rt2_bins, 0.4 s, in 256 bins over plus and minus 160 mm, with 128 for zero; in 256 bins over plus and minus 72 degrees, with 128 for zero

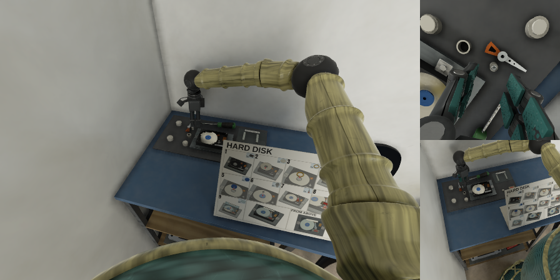R 890 -34 72, -1 2 -100, 100 -8 -1, 44. Base. Head -8 46. Camera 131 -11 699, 69 -9 -72, -13 -99 0

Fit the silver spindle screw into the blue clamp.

0 130 129 127 127 128 130 154 128 128 128 128 128
